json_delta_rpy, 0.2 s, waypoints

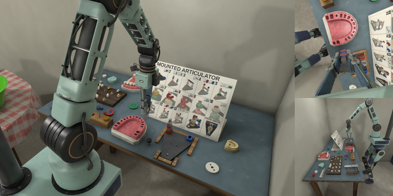R 445 0 1009, -7 0 -100, 100 -1 -7, 21. Base. Camera -239 -367 1586, 73 39 -56, 47 -88 1

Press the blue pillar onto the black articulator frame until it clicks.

{"arm": {"position": {"x": 8.8, "y": -52.5, "z": -11.8}, "rotation": {"roll": -0.5, "pitch": -0.1, "yaw": 0.1}, "grip": 0.09}}
